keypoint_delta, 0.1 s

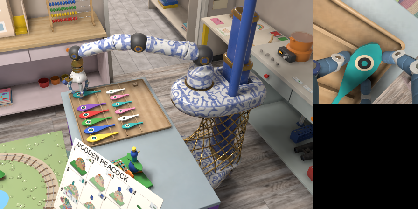R -402 1115 1504, -4 100 0, -38 -1 93, 53, tips 0 -34 147, 30 18 147, -29 17 147. Base. Camera 1140, 1 62 78, 100 -2 0

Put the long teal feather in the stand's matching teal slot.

R500491500493500516506501483t500507498i492495498m505496498
